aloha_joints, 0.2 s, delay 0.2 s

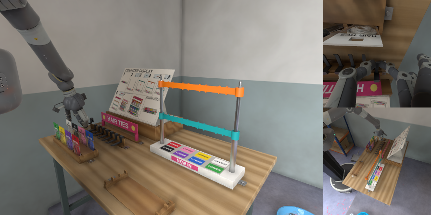R joints -36 74 -13 63 -10 36 -38, 738 309 52, 29 -7 -95, 45 89 7, 5, tips 0 -15 176, 30 111 167, 0 14 178, -30 106 172. Torso joints 868. Base. Camera -41 -343 375, 93 26 -25, 26 -96 -1
[-0.630, 1.289, -0.232, 1.104, -0.168, 0.635, -0.667, 0.03, 0.000, -0.015, 0.176, 0.030, 0.111, 0.167, 0.000, 0.014, 0.178, -0.030, 0.106, 0.172, 0.868, 0.000, 0.000, 0.000]

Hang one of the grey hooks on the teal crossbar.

[-0.585, 1.104, -0.218, 1.383, -0.163, 0.512, -0.691, 0.00, 0.000, -0.009, 0.173, 0.030, 0.098, 0.175, 0.000, 0.004, 0.174, -0.030, 0.109, 0.169, 0.868, 0.000, 0.000, 0.000]
